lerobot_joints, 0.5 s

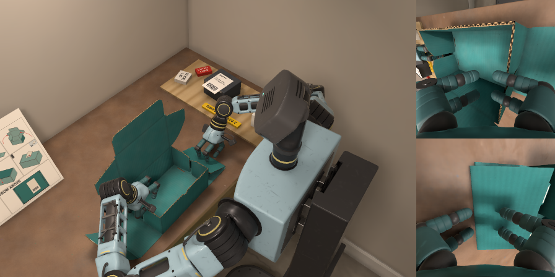R joints 25 60 -47 101 84 -64 -63, 419 -223 9, 2 46 -89, 4 88 47, 39, tips 19 -27 112, 19 28 112, -19 28 112, -19 -27 112. L joints 47 50 -62 107 87 -66 -48, 434 89 98, -1 -56 -83, 4 83 -56, 17, tips 18 17 109, 19 -17 109, -19 -17 109, -19 17 109. Torso joints 703. Base. Camera -175 670 1311, 37 -56 -74, -82 -57 2
{"right_j1.pos": 24.9, "right_j2.pos": 59.5, "right_j3.pos": -47.1, "right_j4.pos": 100.7, "right_j5.pos": 83.9, "right_j6.pos": -64.3, "right_j7.pos": -63.2, "right_grip.pos": 35, "right_thumb_x.pos": 19.1, "right_thumb_y.pos": -26.9, "right_thumb_z.pos": 111.6, "right_index_x.pos": 18.6, "right_index_y.pos": 28.0, "right_index_z.pos": 112.4, "right_middle_x.pos": -18.6, "right_middle_y.pos": 28.3, "right_middle_z.pos": 112.5, "right_ring_x.pos": -18.6, "right_ring_y.pos": -27.5, "right_ring_z.pos": 112.1, "left_j1.pos": 46.9, "left_j2.pos": 49.7, "left_j3.pos": -61.7, "left_j4.pos": 106.6, "left_j5.pos": 86.7, "left_j6.pos": -66.1, "left_j7.pos": -47.8, "left_grip.pos": 16, "left_thumb_x.pos": 18.4, "left_thumb_y.pos": 17.0, "left_thumb_z.pos": 109.0, "left_index_x.pos": 18.6, "left_index_y.pos": -16.6, "left_index_z.pos": 109.3, "left_middle_x.pos": -18.6, "left_middle_y.pos": -16.8, "left_middle_z.pos": 109.2, "left_ring_x.pos": -18.6, "left_ring_y.pos": 17.0, "left_ring_z.pos": 109.1, "t1.pos": 703.2, "forward.pos": 0.0, "left.pos": 0.0, "turn_left.pos": 0.0}

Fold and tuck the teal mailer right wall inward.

{"right_j1.pos": 21.0, "right_j2.pos": 58.8, "right_j3.pos": -43.2, "right_j4.pos": 96.3, "right_j5.pos": 96.3, "right_j6.pos": -61.6, "right_j7.pos": -74.2, "right_grip.pos": 37, "right_thumb_x.pos": 18.9, "right_thumb_y.pos": -30.0, "right_thumb_z.pos": 113.4, "right_index_x.pos": 18.6, "right_index_y.pos": 28.3, "right_index_z.pos": 112.6, "right_middle_x.pos": -18.6, "right_middle_y.pos": 30.1, "right_middle_z.pos": 113.2, "right_ring_x.pos": -18.6, "right_ring_y.pos": -29.2, "right_ring_z.pos": 113.6, "left_j1.pos": 46.0, "left_j2.pos": 49.4, "left_j3.pos": -61.7, "left_j4.pos": 105.2, "left_j5.pos": 87.9, "left_j6.pos": -65.4, "left_j7.pos": -49.7, "left_grip.pos": 19, "left_thumb_x.pos": 18.5, "left_thumb_y.pos": 20.7, "left_thumb_z.pos": 111.3, "left_index_x.pos": 18.6, "left_index_y.pos": -16.5, "left_index_z.pos": 109.4, "left_middle_x.pos": -18.6, "left_middle_y.pos": -16.5, "left_middle_z.pos": 108.6, "left_ring_x.pos": -18.6, "left_ring_y.pos": 29.1, "left_ring_z.pos": 115.8, "t1.pos": 702.1, "forward.pos": 0.0, "left.pos": 0.1, "turn_left.pos": 0.0}
